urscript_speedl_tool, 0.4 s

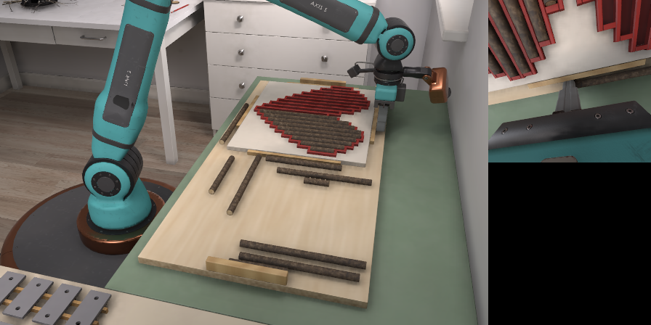R 334 572 1092, 0 100 0, 29 0 96, 0. Camera 603, -1 52 85, 100 2 0

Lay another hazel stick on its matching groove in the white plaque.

speedl(in_tool([-0.001, 0.057, 0.001, 0.00, 0.00, 0.00]), a=5)
rq_move(255)
